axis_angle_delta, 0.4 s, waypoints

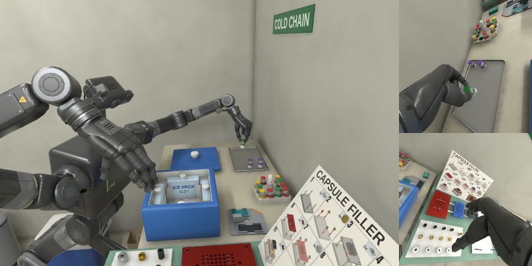R 378 -300 359, 0 0 -100, 100 0 0, 96, tips 15 -12 123, 21 106 124, 4 106 125, -13 107 122, -28 104 102. L 530 516 108, 0 0 -100, -86 50 0, 6, tips 15 -32 124, 16 -63 125, 7 -44 66, -10 -41 58, -21 -40 53. Base. Camera 661 -688 628, -27 89 -36, 96 27 -6

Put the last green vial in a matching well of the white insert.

right position: 0.0 0.0 0.0; thumb: 0.0 0.0 0.0
left position: 5.3 -9.0 1.3; rotation: 0.01 0.02 -1.00 8.3; gripper: 0.0; thumb: 0.1 -1.1 -0.3; index: 0.2 1.0 -0.3; middle: 0.0 -0.1 -0.4; ring: 0.0 0.0 -0.1; little: 0.0 -0.1 -0.1
